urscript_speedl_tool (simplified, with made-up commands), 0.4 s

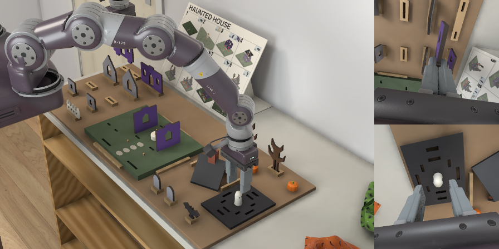R 119 1012 1290, 0 100 0, -60 0 80, 44. L -241 905 1973, 0 100 1, 80 -1 59, 6. Base. Camera 1107, -1 54 84, 100 2 0

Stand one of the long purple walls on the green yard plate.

right: speedl(in_tool([0.000, -0.001, 0.001, 0.00, 0.00, 0.00]), a=5)
right: rq_move(136)
left: speedl(in_tool([-0.265, -0.011, -0.017, 0.00, 0.00, 0.00]), a=5)
left: rq_move(255)
set_base([0.000, 0.000, 0.000])
